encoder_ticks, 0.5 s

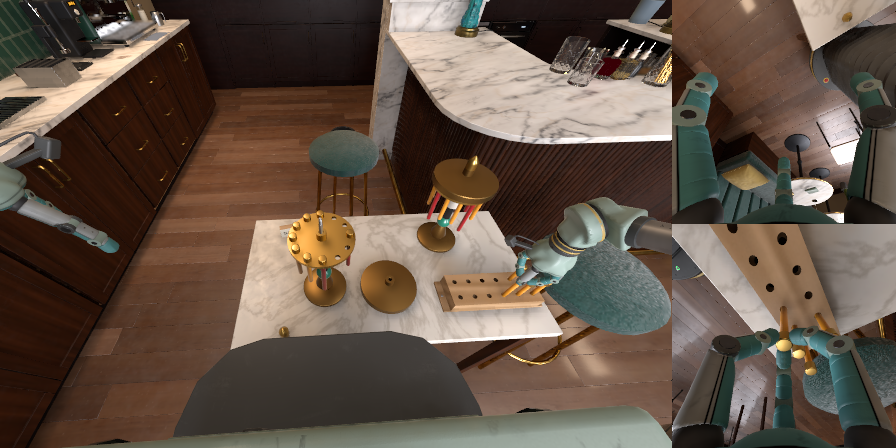R joints 86 77 -116 92 -112 70 -122, 393 -528 154, 0 0 -100, 49 -87 1, 14, tips 0 -14 146, 13 8 145, -13 7 145. L joints 136 78 -113 122 -118 131 -93, 334 399 461, 0 0 -100, 0 -100 0, 142, tips 0 82 147, 71 -41 147, -71 -41 147. Torso joints 468. Base. Camera 102 -5 760, 64 -4 -76, -6 -100 0
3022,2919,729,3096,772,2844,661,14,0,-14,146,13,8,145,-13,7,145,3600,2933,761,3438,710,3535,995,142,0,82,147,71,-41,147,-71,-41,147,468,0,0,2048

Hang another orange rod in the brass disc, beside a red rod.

3238,2923,729,3232,710,3107,675,0,0,-3,140,-2,-1,136,1,-1,137,3609,2930,753,3435,713,3534,994,142,0,82,147,71,-41,147,-71,-41,147,467,0,0,2048
